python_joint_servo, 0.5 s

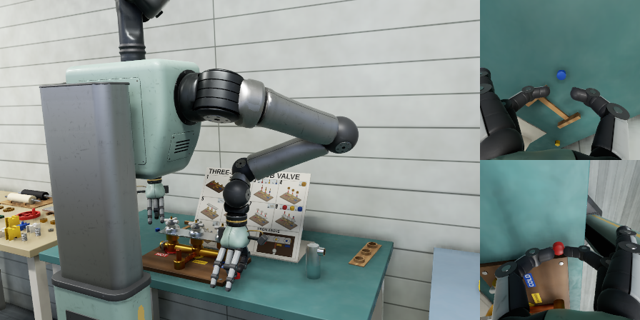R joints 69 43 -123 139 -67 -40 1, 187 -199 39, -8 0 -100, -100 1 8, 12, tips 0 -17 129, 23 90 139, 0 13 131, -23 90 138. L joints 91 49 -125 95 -56 2 -8, 486 322 55, -6 -5 -100, 79 60 -8, 29, tips 0 25 129, 23 -102 130, 0 -22 130, -23 -102 129. Torso joints 824. Base. Camera -732 -697 545, 88 45 -17, 45 -89 -4
right.servo_j([1.209, 0.756, -2.152, 2.420, -1.166, -0.706, 0.018])
right.gripper.move(0.012)
right.move_thumb(0.000, -0.017, 0.129)
right.move_index(0.023, 0.090, 0.139)
right.move_middle(0.000, 0.013, 0.131)
right.move_ring(-0.023, 0.090, 0.138)
left.servo_j([1.593, 0.854, -2.188, 1.659, -0.977, 0.039, -0.133])
left.gripper.move(0.029)
left.move_thumb(0.000, 0.025, 0.129)
left.move_index(0.023, -0.102, 0.130)
left.move_middle(0.000, -0.022, 0.130)
left.move_ring(-0.023, -0.102, 0.129)
torso.move(0.824)
base.move(0.000, 0.000, 0.000)

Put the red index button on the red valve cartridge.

right.servo_j([1.312, 0.436, -2.119, 2.452, -1.274, -0.579, 0.706])
right.gripper.move(0.000)
right.move_thumb(0.000, -0.010, 0.126)
right.move_index(0.023, 0.083, 0.142)
right.move_middle(0.000, 0.003, 0.126)
right.move_ring(-0.023, 0.085, 0.142)
left.servo_j([1.593, 0.855, -2.187, 1.660, -0.978, 0.039, -0.133])
left.move_thumb(0.000, 0.025, 0.128)
left.move_index(0.023, -0.102, 0.129)
